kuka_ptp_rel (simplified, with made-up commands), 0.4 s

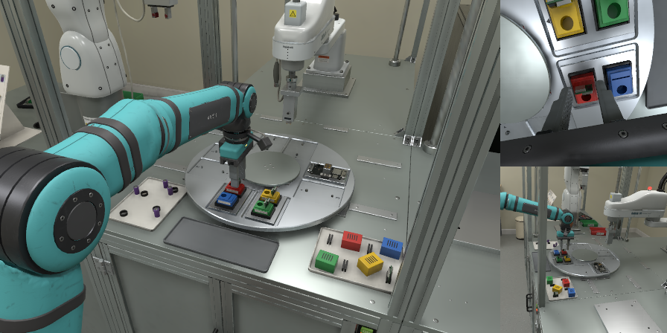R joints 21 17 87 0 76 -90, 771 -272 84, 0 0 -100, -93 36 0, 34. Base. Camera -47 -308 647, 84 0 -54, 0 -100 0

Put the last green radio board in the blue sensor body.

PTP_REL {A1 4.79, A2 -1.75, A3 -0.50, A4 -3.51, A5 3.26, A6 12.06}
